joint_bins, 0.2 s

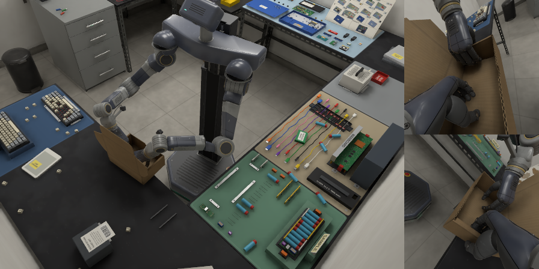R joints 47 47 -60 82 66 -90 -66, 490 -202 809, 5 -15 -99, 11 98 -14, 13, tips 14 34 123, 20 61 125, 4 61 124, -12 62 121, -27 66 109. L joints 12 47 -60 75 52 -66 -22, 514 -50 798, 0 2 -100, -42 91 2, 29, tips 15 -25 125, 21 -70 126, 4 -68 126, -13 -68 121, -27 -70 109. Torso joints 530. Base. Camera 1137 667 2075, -57 -34 -75, -54 84 3

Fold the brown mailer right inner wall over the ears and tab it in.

129 128 129 128 130 127 126 36 128 126 128 128 129 128 128 129 128 128 130 128 128 129 128 128 128 128 128 128 128 128 94 128 128 128 128 129 128 128 128 128 128 128 128 128 128 128 128 128 128 128
